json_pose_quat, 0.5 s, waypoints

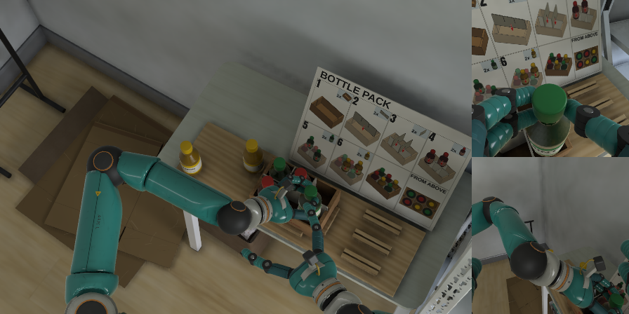R 385 -49 455, 47 85 -24, 88 -48 3, 126, tips 0 -75 146, 12 74 147, -12 74 147. L 564 -36 233, 70 -43 -57, -52 -85 0, 21, tips 0 19 144, 12 -20 146, -12 -18 145. Camera 2 -255 1768, 34 25 -91, 45 -89 -7
{"right": {"position": [0.385, -0.049, 0.455], "rotation": [0.303, -0.674, -0.410, -0.535], "gripper": 0.126, "thumb": [0.000, -0.075, 0.146], "index": [0.012, 0.074, 0.147], "middle": [-0.012, 0.074, 0.147]}, "left": {"position": [0.564, -0.036, 0.233], "rotation": [0.124, 0.852, -0.242, 0.447], "gripper": 0.021, "thumb": [0.000, 0.019, 0.144], "index": [0.012, -0.020, 0.146], "middle": [-0.012, -0.018, 0.145]}}

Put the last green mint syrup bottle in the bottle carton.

{"left": {"position": [0.567, -0.038, 0.195], "rotation": [0.122, 0.851, -0.244, 0.450], "gripper": 0.006, "thumb": [0.000, -0.005, 0.132], "index": [0.012, 0.003, 0.137], "middle": [-0.012, -0.001, 0.139]}}
